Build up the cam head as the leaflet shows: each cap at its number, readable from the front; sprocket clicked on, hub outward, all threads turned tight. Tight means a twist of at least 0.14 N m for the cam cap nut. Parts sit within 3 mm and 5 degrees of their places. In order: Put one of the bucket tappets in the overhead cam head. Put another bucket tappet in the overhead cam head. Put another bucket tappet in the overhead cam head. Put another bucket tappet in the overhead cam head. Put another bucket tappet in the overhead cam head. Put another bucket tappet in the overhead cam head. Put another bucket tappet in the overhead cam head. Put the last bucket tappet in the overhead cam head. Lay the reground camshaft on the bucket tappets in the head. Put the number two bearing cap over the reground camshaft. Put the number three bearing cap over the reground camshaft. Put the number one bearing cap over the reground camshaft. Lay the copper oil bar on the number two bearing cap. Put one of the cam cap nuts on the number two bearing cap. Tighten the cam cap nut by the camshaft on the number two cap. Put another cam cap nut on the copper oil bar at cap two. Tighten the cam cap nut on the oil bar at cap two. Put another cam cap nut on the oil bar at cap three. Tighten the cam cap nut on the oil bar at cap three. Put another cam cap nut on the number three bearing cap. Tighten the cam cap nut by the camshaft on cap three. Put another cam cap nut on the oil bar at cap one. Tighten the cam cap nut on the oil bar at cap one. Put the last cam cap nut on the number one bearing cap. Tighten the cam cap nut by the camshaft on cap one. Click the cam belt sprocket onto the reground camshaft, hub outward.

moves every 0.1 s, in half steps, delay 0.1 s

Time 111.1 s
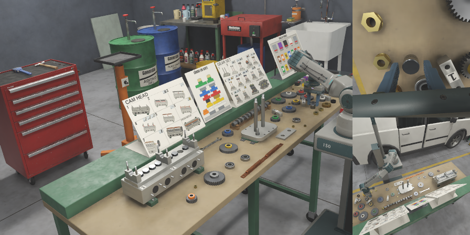C524 R691724766500600500429500571043e645631700

hold
R500500500500500500460
R500500500500500500460
R500500500500500500469
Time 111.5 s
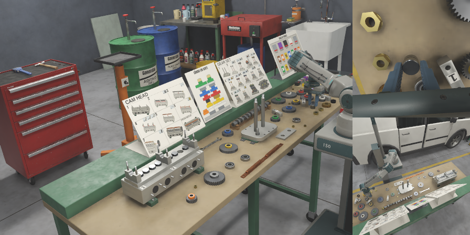C524 R691724766500600500429500571029e645631700

hold
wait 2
R500468500
R494434495
R472410481e469446469
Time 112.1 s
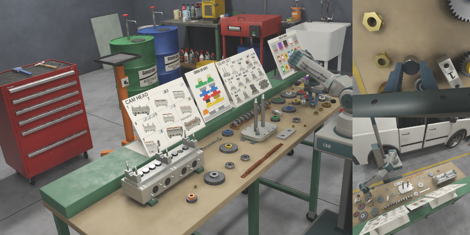C524 R691718766500600500429500571029e645627698

R444410462e447440452
R417420447e431434434
R402430435e424434421
R395436428e423440413
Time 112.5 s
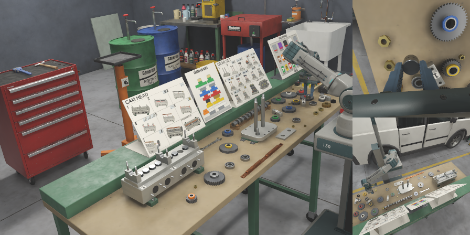C524 R676701756500600500429500570029e631614685

R393438428e429444408
R393438426e438448403
R393438426e446452400
R393438426e453458396
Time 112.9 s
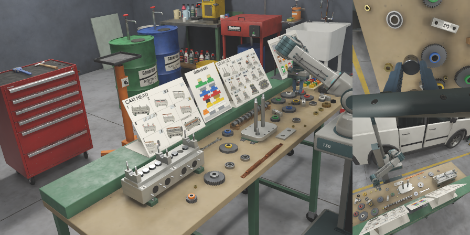C524 R654688741500600500429500570029e618603665

R393438428e459462397
R393438428e467466398
R395436428e473470398
R395438426e480476401
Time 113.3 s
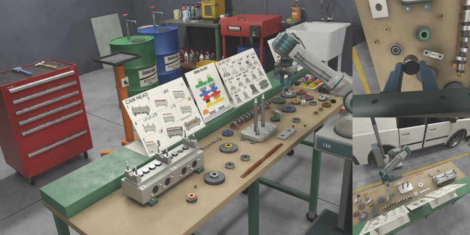C524 R632675726500600500429500570029e611595643

R399440431e486482408
R417452445e492488429
R442466460e495492453
R470482481
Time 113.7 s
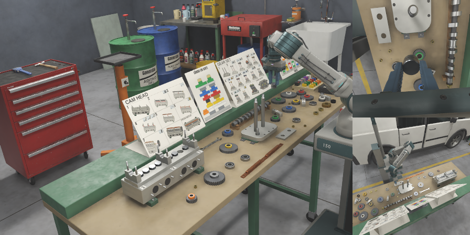C524 R615665714500600500429500570029e609592627

hold
hold
R500500500
B501500500
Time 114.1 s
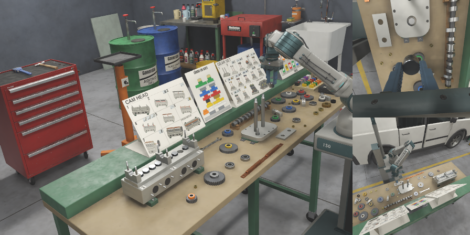C524 R613664713500600500429500570029e609592627

B508500500
B521500500
B536500500
B548500501
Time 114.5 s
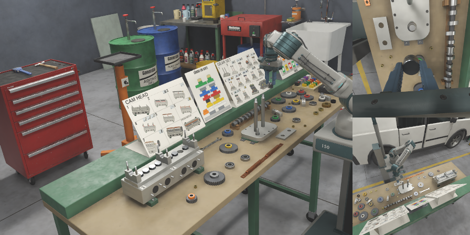C524 R608664708500600500429500571029e603592621

B557500501
B561500501
B561500500
B556500500
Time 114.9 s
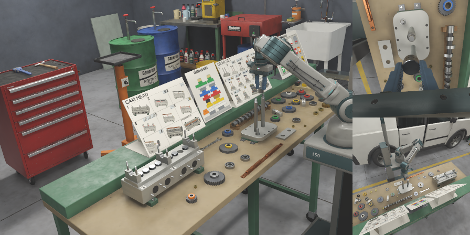C524 R590664690500600500429500570029e586592604

B548500500
B535500501
B520500500
hold
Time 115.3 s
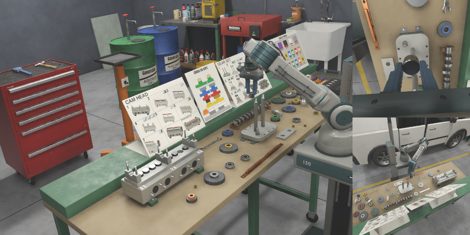C524 R579664679500600500429500570029e575592593

hold
hold
hold
hold
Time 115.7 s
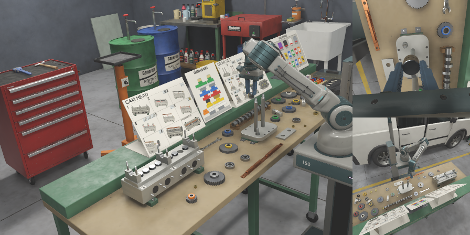C524 R579664680500600500429500570029e575592593

hold
R474502481
R446506462
R414510440
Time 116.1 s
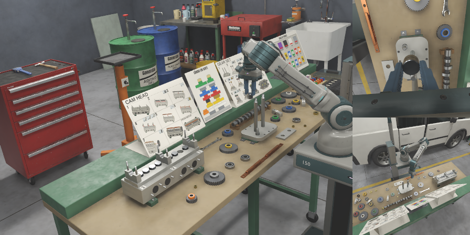C524 R574665676500600500429500570029e574593589

R397512431e479522433
R388512424e477528431
R388512422e481526436
R388512422e484526444
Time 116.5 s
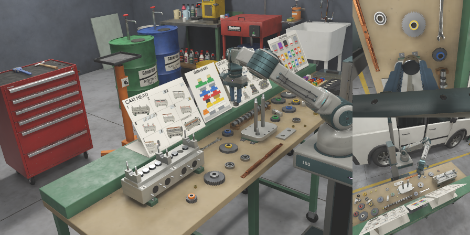C524 R552667661500600500429500570029e570598575

R388514422e485528450
R388514422e487530456
R388514424e486532464
R388514424e485534470
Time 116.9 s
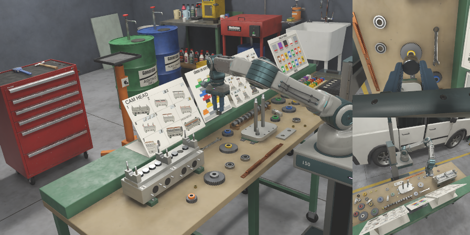C524 R528670644500600500429500570029e567604566

R388512424e482536478
R388512422e481536486
R390514424e480538496
R389514426500500500500e479542506
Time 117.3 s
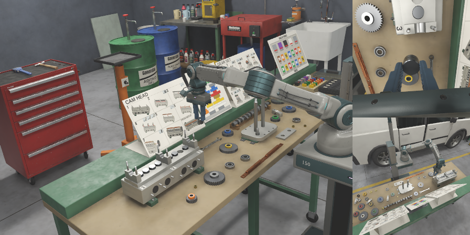C524 R505673628500600500429500571029e563612562

R395512428e476544516
R414510442
R440508459
R470502481
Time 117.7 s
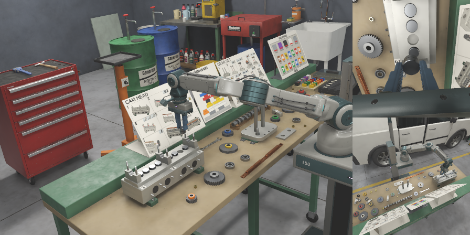C524 R487675615501600500429500571029e559620566

hold
R498498500
hold
hold
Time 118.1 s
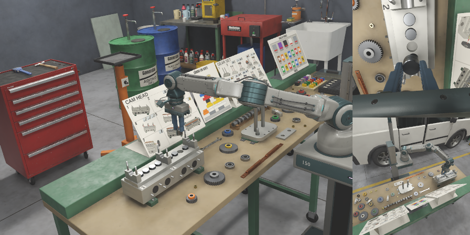C524 R485675614500600500429500571029e559620566

R500522500
R498546500
R496574498
R496586500e489540489
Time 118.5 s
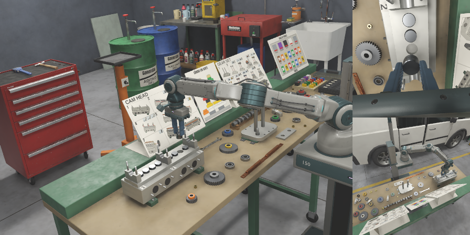C524 R485684614500600500429500571029e558623565

R498580500e489542489
R498558500
R500536500
R500522500
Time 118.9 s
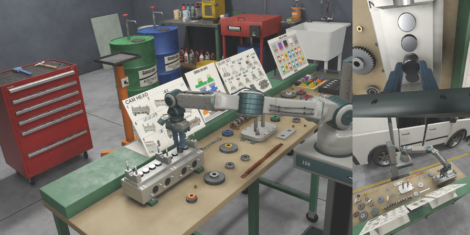C524 R484697614500600500429500571029e556630564

hold
hold
hold
R502514500
R502526500
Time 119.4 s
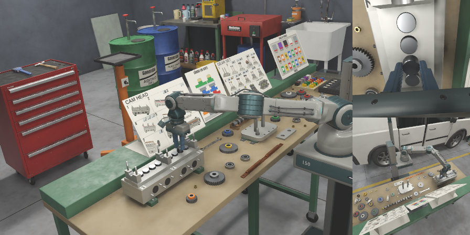C524 R484698614500600500429500571029e556631564

R500522498
hold
hold
R500502500498500500514
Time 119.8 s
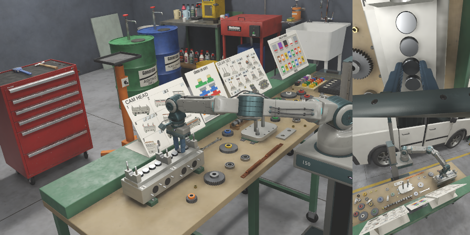C524 R485702614500600500429500571029e555632563

R500500500
hold
hold
hold
hold
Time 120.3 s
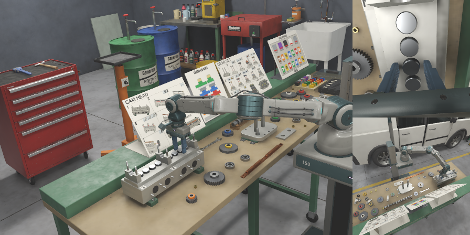C524 R485702614500600500429500571043e555632564

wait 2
R502468500
R502434502
R505404507500498500500e511458507
R516398520500494500503e513456511
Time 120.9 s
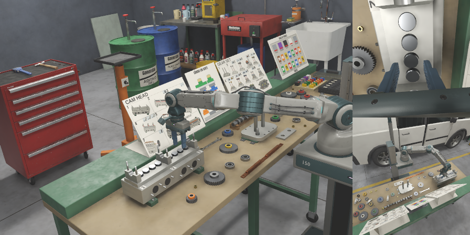C524 R485690615500600500429500570043e557626565

R543426553500482500500e515454514
R571464586500472500505e512458517
R580490597500468500500e508466523
R575498593500470500506e507472529
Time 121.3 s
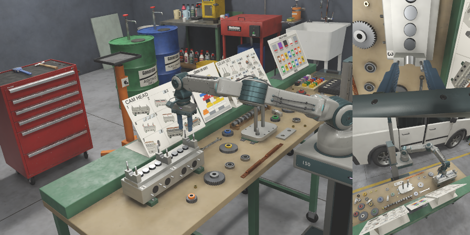C524 R497680630500600500418500557043e559618568

R576508595500468500500e504480537
R585518604500466500500e503484545
R589526610500464500500e502488555
R591528610500464500503e503490565
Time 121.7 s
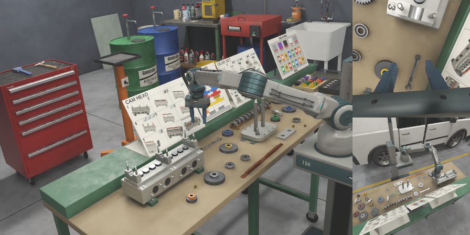C524 R514683651500600499407500536049e560614577

R589528608500464500500e505492569
R587528606502464500500e506496573
R585528604502466500500e508500577
R585526606500466500504e511506584
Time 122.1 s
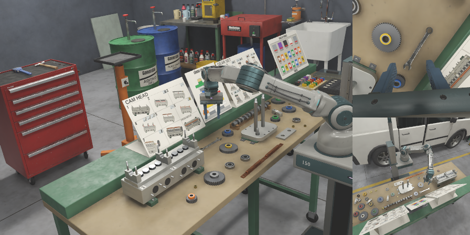C524 R532689673500600500401500511052e561613592

R587526606500466500500
R587528606502464500500
R585528604502464500500
R585526604500466500500e530520596
